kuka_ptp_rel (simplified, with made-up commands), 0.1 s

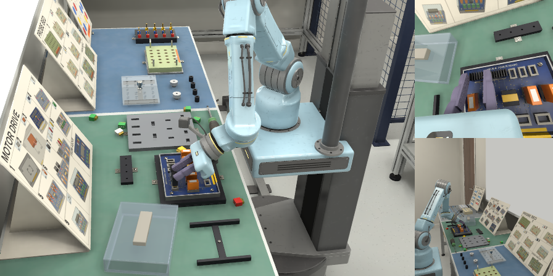R joints -42 36 25 118 -119 69 -56, 435 388 70, 82 0 -58, -1 -100 -1, 27. Torso joints 420. Base. Camera 562 1447 852, -16 -82 -54, -99 16 4

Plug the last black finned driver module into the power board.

PTP_REL {A1 -0.18, A2 0.34, A3 -0.11, A4 0.02, A5 -0.27, A6 0.14, A7 0.36}
GRIP(0.0)
